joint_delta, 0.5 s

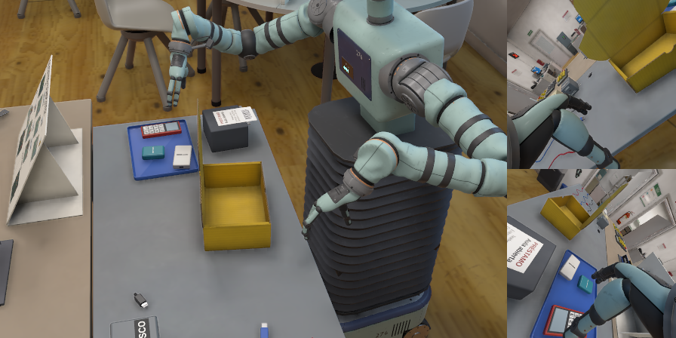R joints 44 44 -7 101 104 -109 8, 535 -231 136, 8 -4 -100, 51 86 1, 81, tips 13 -10 103, 18 89 104, 3 90 105. L joints -21 77 35 131 92 -80 52, 373 419 143, 0 0 -100, -100 0 0, 81, tips 13 10 103, 18 -89 104, 3 -89 105. Torso joints 221. Base. Camera 835 1246 1025, -27 -74 -61, -94 34 0

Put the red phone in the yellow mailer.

R563452495279561457210485t500510501i500489501m500489500 B500500500
